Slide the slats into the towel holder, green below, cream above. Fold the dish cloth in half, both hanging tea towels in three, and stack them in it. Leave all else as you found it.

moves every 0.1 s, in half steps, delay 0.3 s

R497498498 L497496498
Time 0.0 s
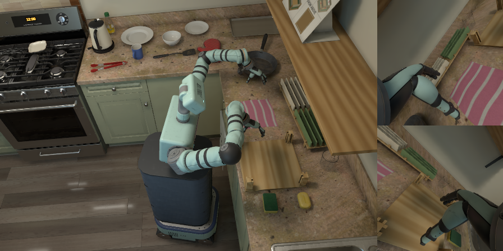C549 R558824510500600500599500484081t513490603i518589604m503590605e522770440 L575824606500600499401500516081t513510603i518411604m503410605e501811653

hold
R494500501505502504500
R489506504508502509500
R482510507514504515500e504510491
R476514509520506523500e504512488
R469516514527510528500e509522484
R464514521532512534500e512528481
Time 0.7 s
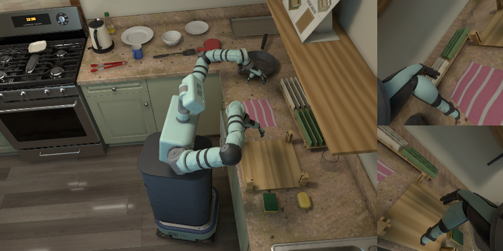C549 R557825511496600503598504483081t513490603i518589604m503590605e523771440 L575824606500600499401500516081t513510603i518411604m503410605e501811653

R459510524536514542500e510528480
R454504528541520548500e509532474
R452494531546524552500e511544468
R452480534550528560500e510546470
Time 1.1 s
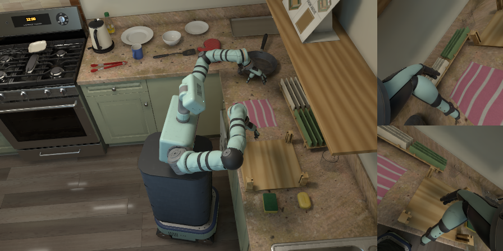C549 R550829515477594523594528479081t513490603i518589604m503590605e524775436 L575824606500600499401500516081t513510603i518411604m503410605e501811653

R456464535553534570500e506548465
R465446534555540577500e505552464
R478430529557544583500e500554460
R497414518558546589500e498560459
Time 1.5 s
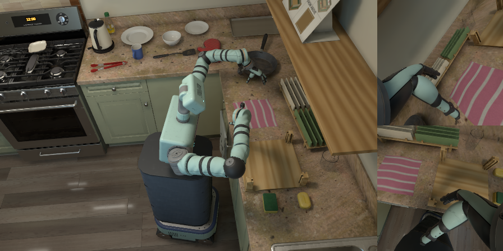C549 R539827524451566558570569481081t513490603i518589604m503590605e526783430 L575824606500600499401500516081t513510603i518411604m503410605e501811653

R519404504557548598500e496564459
R544400488555550607500e491566458
R570404467554552611500e486566459
R593418447554550618500e480566457
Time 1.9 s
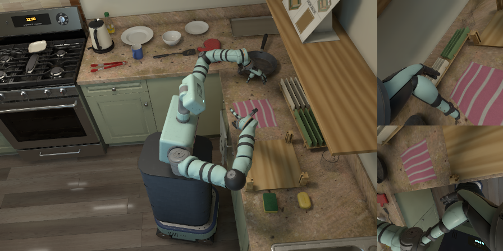C549 R535813531452511587520598499081t513490603i518589604m503590605e526794422 L575824606500600499401500516081t513510603i518411604m503410605e501811653

R608436426555546624500e476564459
R620462407555542627500e472566461
R623492393554538628500e468564463
R620518377554536628500e462558464
